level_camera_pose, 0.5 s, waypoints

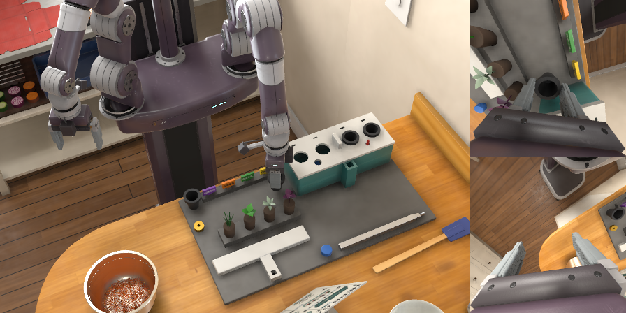R -469 1258 1098, 0 100 0, 100 0 -4, 94. L 49 1426 1099, 1 100 -1, 12 1 99, 49. Base. Camera 1519, -4 77 64, 100 5 0
R383815525500600500600500496094 L512857525501600499512501599049 B500500500

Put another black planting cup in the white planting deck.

R383814525500600500600500498094 L524833532501600500513500599039
